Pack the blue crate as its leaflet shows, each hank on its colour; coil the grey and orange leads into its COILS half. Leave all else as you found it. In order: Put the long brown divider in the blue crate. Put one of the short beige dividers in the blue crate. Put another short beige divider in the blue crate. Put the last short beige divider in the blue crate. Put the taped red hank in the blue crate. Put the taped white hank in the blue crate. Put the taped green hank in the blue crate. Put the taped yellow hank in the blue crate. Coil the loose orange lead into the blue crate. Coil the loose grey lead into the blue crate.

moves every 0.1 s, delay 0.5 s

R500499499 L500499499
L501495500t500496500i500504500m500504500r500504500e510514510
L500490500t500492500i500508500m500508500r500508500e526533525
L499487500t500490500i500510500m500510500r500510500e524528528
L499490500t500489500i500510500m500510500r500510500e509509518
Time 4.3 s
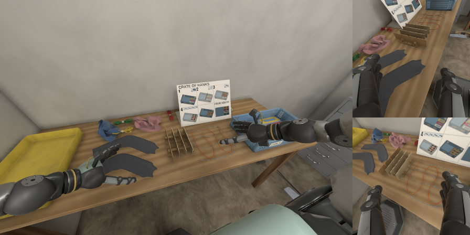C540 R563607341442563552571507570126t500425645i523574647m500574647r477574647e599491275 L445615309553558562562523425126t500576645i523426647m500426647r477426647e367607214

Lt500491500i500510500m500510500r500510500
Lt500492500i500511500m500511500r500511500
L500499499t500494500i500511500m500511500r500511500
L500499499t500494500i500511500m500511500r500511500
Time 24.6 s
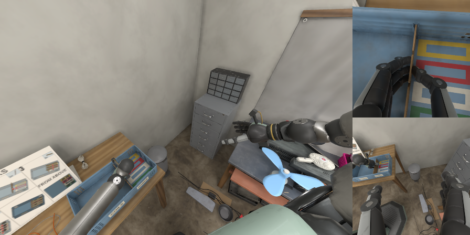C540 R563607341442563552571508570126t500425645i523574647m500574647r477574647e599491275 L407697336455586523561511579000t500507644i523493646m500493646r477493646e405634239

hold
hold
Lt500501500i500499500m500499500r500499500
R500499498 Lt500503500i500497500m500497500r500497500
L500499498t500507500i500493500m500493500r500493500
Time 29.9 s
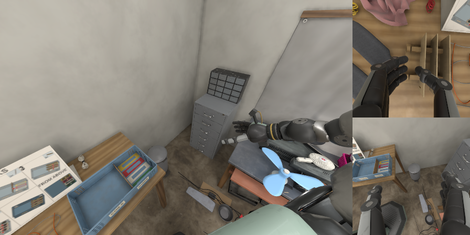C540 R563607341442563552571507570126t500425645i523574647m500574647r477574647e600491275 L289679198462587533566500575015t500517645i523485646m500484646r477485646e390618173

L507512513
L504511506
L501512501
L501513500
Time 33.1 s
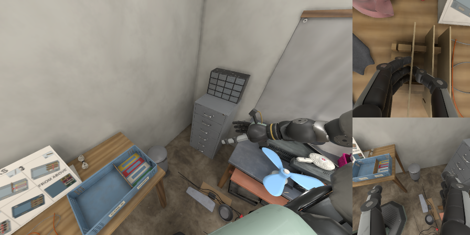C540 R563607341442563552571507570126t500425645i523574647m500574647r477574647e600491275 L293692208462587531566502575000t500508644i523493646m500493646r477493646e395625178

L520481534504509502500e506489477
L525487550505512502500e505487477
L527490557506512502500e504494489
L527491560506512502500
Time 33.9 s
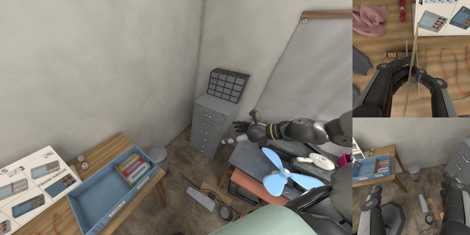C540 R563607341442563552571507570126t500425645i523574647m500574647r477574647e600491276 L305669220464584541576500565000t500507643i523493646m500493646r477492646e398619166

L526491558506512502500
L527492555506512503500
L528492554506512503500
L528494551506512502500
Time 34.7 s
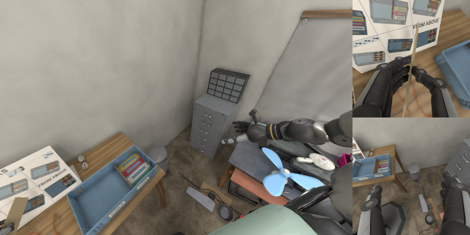C540 R563607341442563552571507570126t500425645i523574647m500574647r477574647e600491275 L328663272478573564594498534000t500508643i523493646m500493646r477493646e398627178

L540499553499515504500
L545500554495516505500
L547501551493516505500
L549504547493516504500
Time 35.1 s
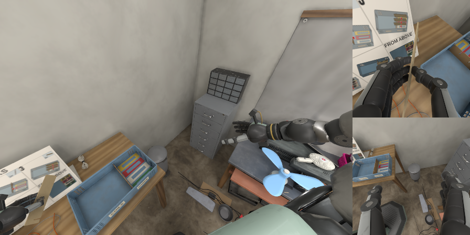C540 R563607341442563552571507570126t500425645i523574647m500574647r477574647e600491275 L341662294488567573599499516000t500508643i523493646m500493646r477493646e398631187

L550505543494516504500
L553507541494516505500
L553508538493516505500
L554509538493517505500
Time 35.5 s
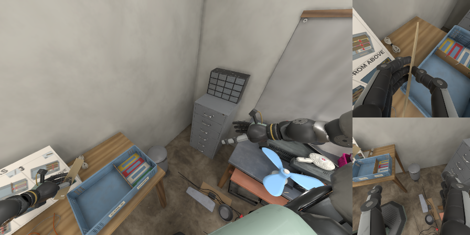C540 R563607341442563552571507570126t500425645i523574647m500574647r477574647e600491275 L360662317501569572600505494000t500508643i523493646m500493646r477493646e394632201

L553509538493517505500
L553509537493516505500
L554508538493516505500
L539506526495512504500
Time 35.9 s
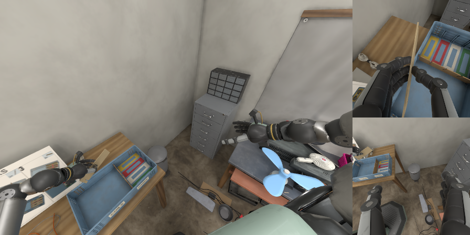C540 R563607341442563552571507570126t500425645i523574647m500574647r477574647e600491275 L382666335512577563595510470000t500508643i523493646m500493646r477493646e392631219

L517501510
L502499499
Lt500480489m500514494
hold
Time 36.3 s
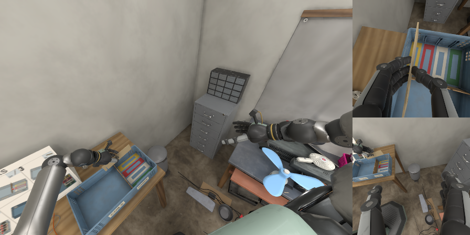C540 R563607341442563552571507570126t500425645i523574647m500574647r477574647e600491274 L406671352520584550583512446000t500508643i523493646m500493646r477493646e396628242

hold
hold
L500500501
hold
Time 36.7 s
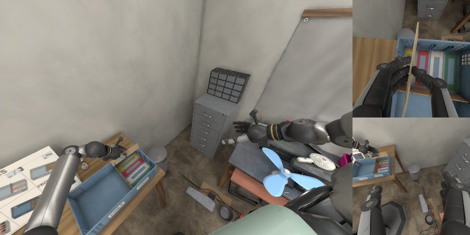C540 R563607340442563552571508570126t500425645i523574647m500574647r477574647e599491274 L413672356522586545579512439000t500508643i523493646m500493646r477493646e399625252

hold
L499499497
L498502492501498500500
L497505488501496500500
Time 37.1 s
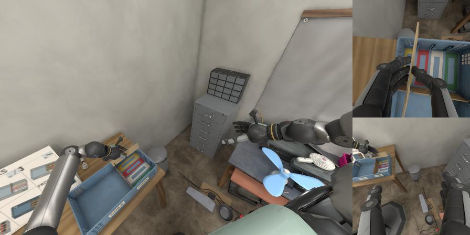C540 R563607341442563552571508570126t500425645i523574647m500574647r477574647e600491274 L413672357522586546579512440000t500508643i523493646m500493647r477493646e399625252

L498505491
L499505496
L500508499
L499512499500499501500
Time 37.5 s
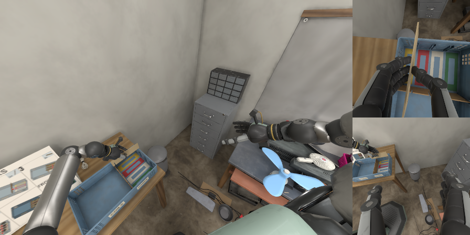C540 R563607340442563552571508570126t500425645i523574647m500574647r477574647e600491274 L413672357522586546579512440000t500508643i523493646m500493647r477493646e399625252

L500512499
L500511499500500500500
L501511500
L501511499
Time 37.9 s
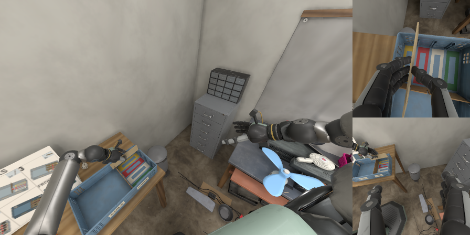C540 R563607341442563552571507570126t500425645i523574647m500574647r477574647e600491275 L412675354520586547581513442000t500508643i523493646m500493647r477493646e399627248

L500511499
L499510499
L500506499
hold
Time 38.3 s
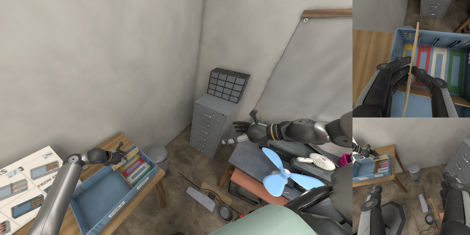C540 R563607341442563552571508570126t500425645i523574647m500574647r477574647e600491274 L412681354519586547581513443000t500508643i523493646m500493647r477493646e400628246

hold
hold
hold
L499499498
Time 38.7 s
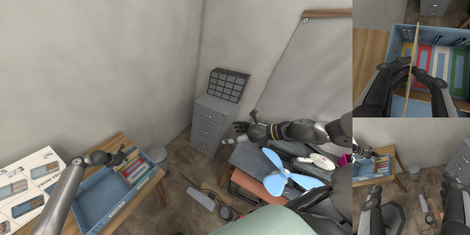C540 R563607341442563552571508570126t500425645i523574647m500574647r477574647e600491274 L412685354519586547581513443000t500508643i523493646m500493647r477493646e401629246

hold
L500498498
hold
Lt500481490i500515493m500514493
hold
L499500499
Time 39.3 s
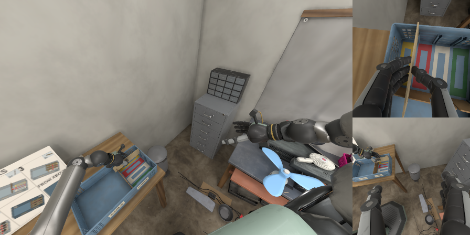C540 R563607341442563552571508570126t500425645i523574647m500574647r477574647e600491274 L412686354519586547581513443000t500508643i523493646m500493647r477493646e401629245

L499502499
L499505499
L499507499
L500508499
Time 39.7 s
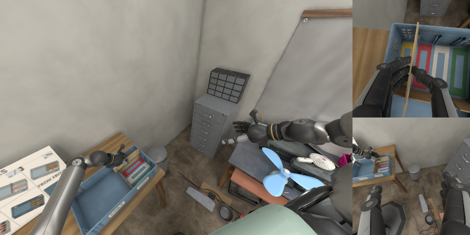C540 R563607341442563552571508570126t500425645i523574647m500574647r477574647e600491274 L413685354519586547581513443000t500508643i523493646m500493647r477493646e401629245

L500508499
L500508499
L500510499
L500512499
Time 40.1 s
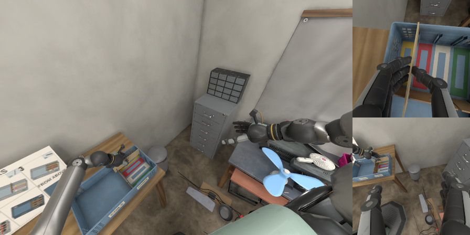C540 R563607341442563552571508570126t500425645i523574647m500574647r477574647e600491274 L412687354519586547581513443000t500508643i523494646m500493646r477493646e401629245

L499515498
L499516498
L500515497
Lt500479488i500513494m500513494
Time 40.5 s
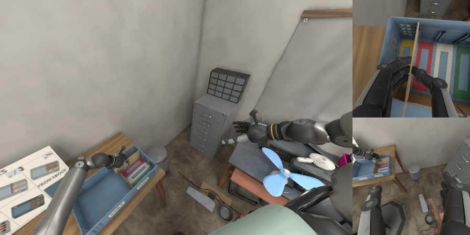C540 R563607341442563552571508570126t500425645i523574647m500574647r477574647e600491274 L412691354519586547581513443000t500508643i523494646m500493646r477493646e401630245

hold
hold
L498510496502500497500
L498507496506500495500
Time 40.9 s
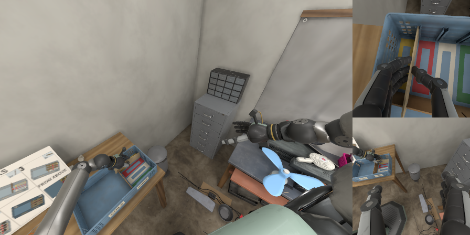C540 R563607341442563552571507570126t500425645i523574647m500574647r477574647e599491275 L412694356519586548581514443000t500507643i523493647m500493646r477493645e401630246

L498504496507500494500
L499502496507500494500
L499502496505500496500
L500503496
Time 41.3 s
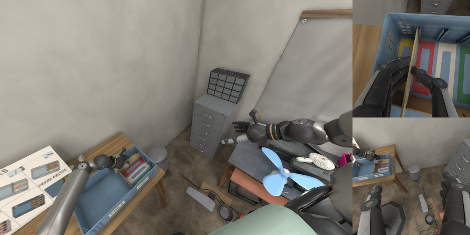C540 R563607341442563552571508570126t500425645i523574647m500574647r477574647e599491276 L412694356519585548581514443000t500507642i523493647m500493646r477492645e401630246

L500504497
L500505497
L500506497
L499507498
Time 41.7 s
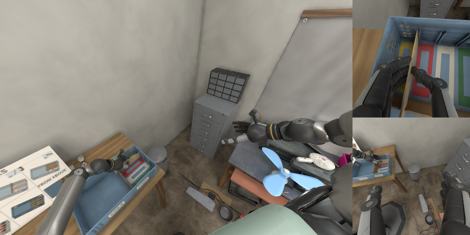C540 R563607341442563552571508570126t500425645i523574647m500574647r477574647e599491275 L412694355525579556582514444000t500507643i523492647m500492646r477492645e401632239

L499508497
L500509497
hold
hold
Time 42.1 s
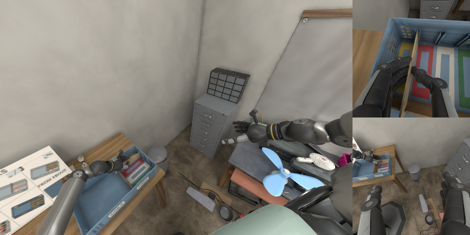C540 R563607341442563552571508570126t500425645i523574647m500574647r477574647e599491275 L412694355526578558582514445000t500507643i523492647m500492646r477492645e401633238

L500512496499499499500
L500515496
L500520496
L500525496499500499500
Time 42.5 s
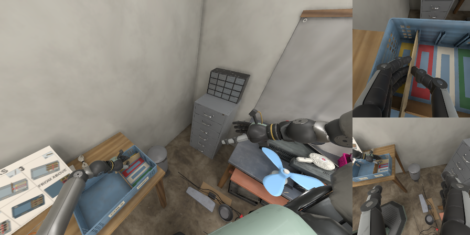C540 R563607341442563552571508570126t500425645i523574647m500574647r477574647e599491275 L412694355526577558582514445000t500506642i523492647m500492646r477492645e401633239

L500525496
hold
hold
hold
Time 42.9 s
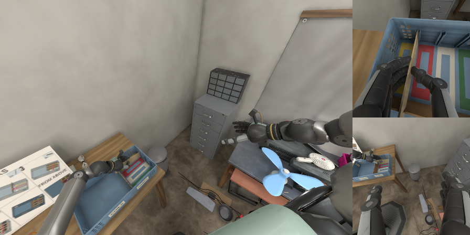C540 R563607341442563552571508570126t500425645i523574647m500574647r477574647e599491276 L412694356526577559582515445000t500506642i523492647m500492646r477492646e401633239

L499514496t500486493i500511495m500511495r500510496
L499510496t500495498i500504499m500504499r500504499
L499509497t500501500i500501500m500501500r500501500
L500508497497500500500i500499500m500499500r500500499
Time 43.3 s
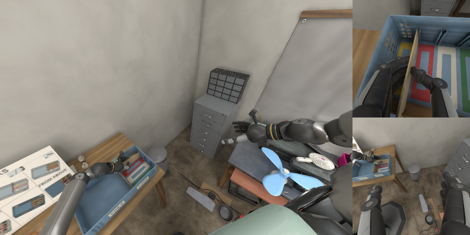C540 R563607341442563552571507570126t500425645i523574647m500574647r477574647e599491276 L412696356526576560583515445000t500505641i523491647m500492647r477492646e402633239

L501503500494501501500t500501500r500500499
L501498502490503501500i500499499m500499499r500499499
L501497503488504502500t500502500i500497500m500497500r500497500
L501496504487504502500t500504500i500496500m500496500r500496500
L501496505487503502500m500497500
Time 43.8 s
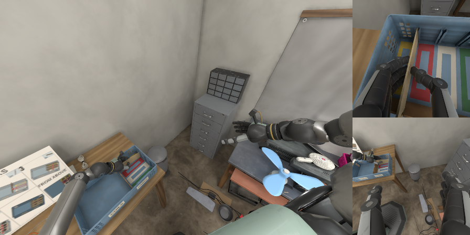C540 R563607341442563552571508570126t500425645i523574647m500574647r477574647e599491275 L412697355526577559583514445000t500506641i523490648m500490647r477490647e402633238

L501496504487503502500r500499500
L501496504488504502500
L500496503489504503500i500499500m500499500
L500497501492502502500t500501501
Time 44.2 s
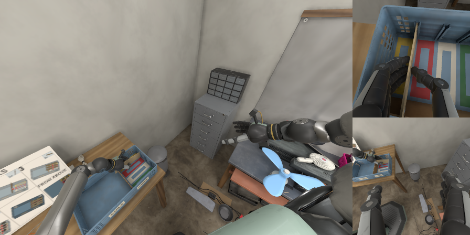C540 R563607341442563552571507570126t500425645i523574647m500574647r477574647e600491275 L413698355526584548580508441001t500508642i523489647m500489647r477488646e402630246

Lm500499500
Lm500499500
hold
hold
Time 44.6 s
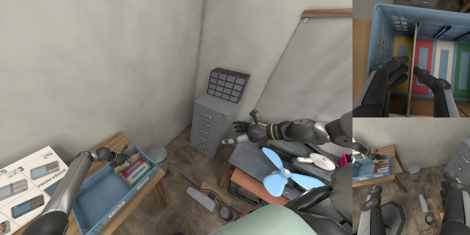C540 R563607341442563552571508570126t500425645i523574647m500574647r477574647e600491274 L413697357526592530577499436008t500511642i523486648m500486647r477486646e404620261

hold
L500495500502500500500
L501491501503501500500
L500493500
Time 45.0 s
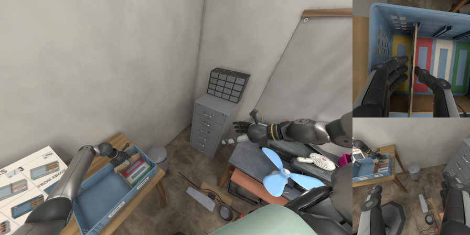C540 R563607340442563552571508570126t500425645i523574647m500574647r477574647e600491274 L414696357525594522576495435010t500513643i523485648m500485647r477486646e405616267

L500496499501500500500
Lt500499499
hold
Lt500503502i500504499m500502500r500500501
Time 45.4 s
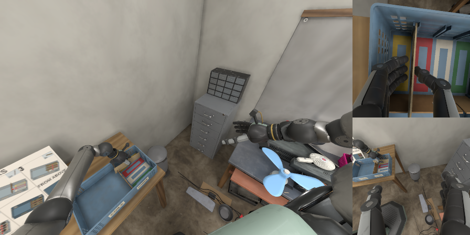C540 R563607340442563552571508570126t500425645i523574647m500574647r477574647e600491274 L414696357525594523576496435010t500513643i523485648m500485647r477486646e405616267

Lt500505502i500507499m500505500r500504501
Li500507499m500505500
Lt500503501i500506500m500506500r500505500
Li500505500m500506500r500506500
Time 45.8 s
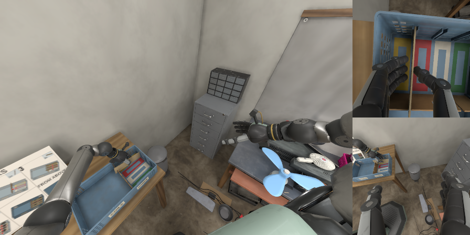C540 R563607340442563552571508570126t500425645i523574647m500574647r477574647e600491274 L414694358525594525576497435010t500513643i523485648m500485647r477486646e404617266

Li500504500m500506500r500506500
Lt500498499i500502499m500502499r500502499
Lt500489496i500505497m500505497r500505497
Lt500480491i500510495m500509495r500509495
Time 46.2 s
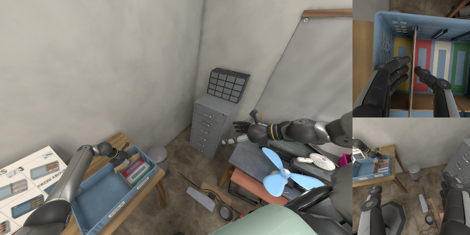C540 R563607340442563552571508570126t500425645i523574647m500574647r477574647e600491274 L414694358525594525576497435010t500516644i523490647m500488647r477488647e404617266

Lt500476488i500513494m500512494r500512494
Lt500479489i500513494
hold
hold
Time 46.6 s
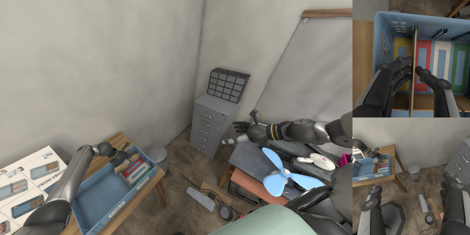C540 R563607340442563552571508570126t500425645i523574647m500574647r477574647e600491274 L414694358525594525576497435005t500517645i523495647m500494647r477494647e404617266

hold
L499499498501500500500
L499496498504499500500
L500492497508498500500
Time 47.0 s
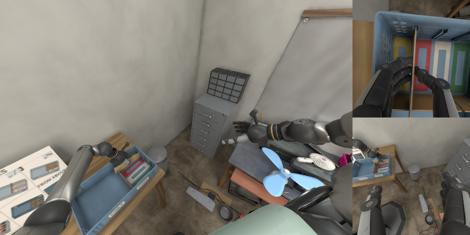C540 R563607340442563552571508570126t500425645i523574647m500574647r477574647e600491274 L414694358525594525576497435000t500511643i523496646m500496645r477496645e404617266

L500490496510498500500
L499490495510498500500
L499491496510498500500
L500492496509498501500
L500494497
L500497499502500500500
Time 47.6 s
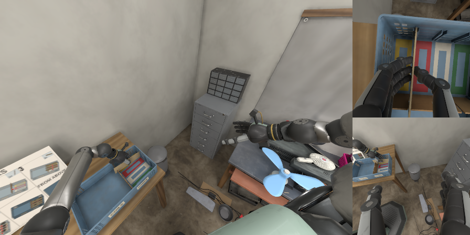C540 R563607340442563552571508570126t500425645i523574647m500574647r477574647e600491274 L414693357524592531577501436000t500511643i523496646m500496645r477496645e403621261

hold
L500500499
L500500499500500499500
L501500501499499498500
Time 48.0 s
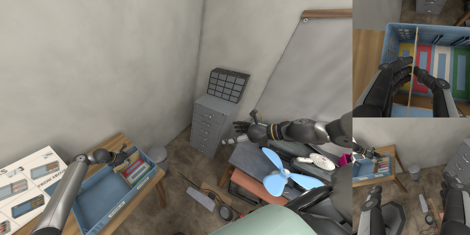C540 R563607341442563552571508570126t500425645i523574647m500574647r477574647e600491274 L414689357522587544579511439000t500511643i523496646m500496645r477496645e402627250

L502501503497499497500
L501503503498500497500t500481490i500514493
L500504501
hold
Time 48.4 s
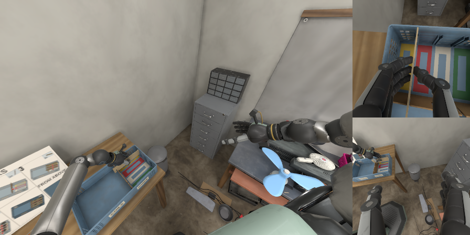C540 R563607341442563552571508570126t500425645i523574647m500574647r477574647e600491274 L414688357522586546579512439000t500511643i523496646m500496645r477496645e401628248

hold
hold
L500492499
L500485499
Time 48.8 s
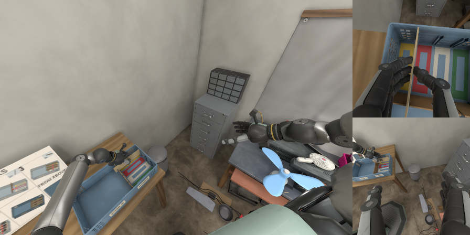C540 R563607341442563552571508570126t500425645i523574647m500574647r477574647e600491274 L414689358525587544579508440000t500511643i523497646m500496645r477496645e402626252

L499480499
L499480498
L499486499
hold
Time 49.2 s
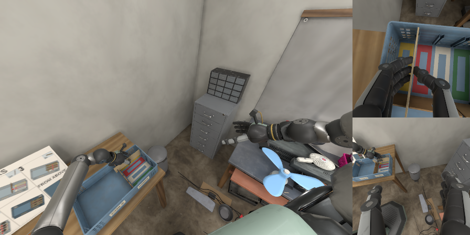C540 R563607341442563552571508570126t500425645i523574647m500574647r477574647e600491274 L414690358525586544579507440000t500511643i523497646m500496645r477496645e402627252

L500499499
hold
hold
L501499500501499501500
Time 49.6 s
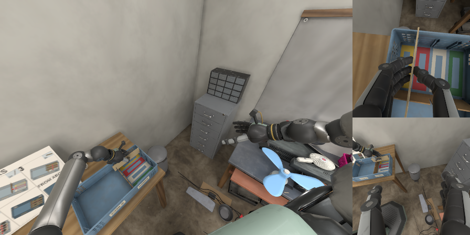C540 R563607341442563552571508570126t500425645i523574647m500574647r477574647e600491274 L414683358525586544580508440000t500511643i523497646m500496645r477496645e401626252

L503501501502498502500
L503504500
L501506499
L499509499
L499512499
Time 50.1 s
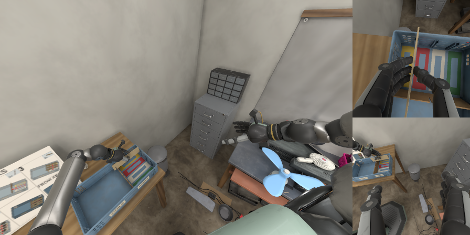C540 R563607341442563552571508570126t500425645i523574647m500574647r477574647e600491274 L414681358525586544580508440000t500511643i523497646m500496645r477496645e401626252

L500514499
L500512498
L500507498
hold
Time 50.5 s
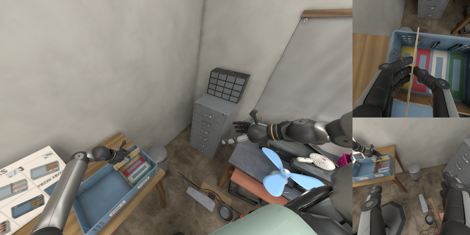C540 R563607341442563552571508570126t500425645i523574647m500574647r477574647e600491274 L415684359523586545580510441000t500511643i523497646m500496645r477496645e402627251

hold
hold
L499499500501500500500
L499500500
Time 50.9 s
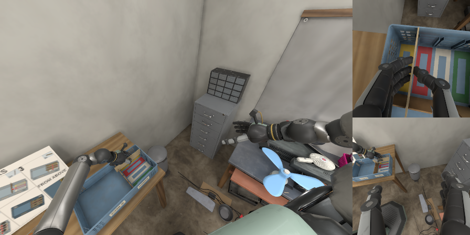C540 R563607341442563552571508570126t500425645i523574647m500574647r477574647e600491274 L415689358523586545580510441000t500511643i523497646m500496645r477496645e403628250

L499501500t500482491i500514492
L499502499
L499502499
L500503499
L500504499
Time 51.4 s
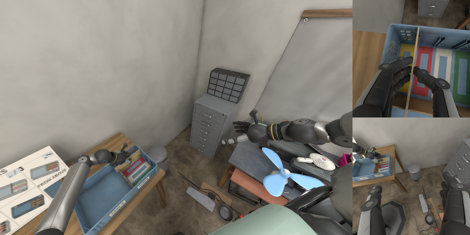C540 R563607341442563552571508570126t500425645i523574647m500574647r477574647e600491274 L415690359522586546580510441000t500511643i523497646m500496645r477496645e403628250

L500505498
hold
hold
hold
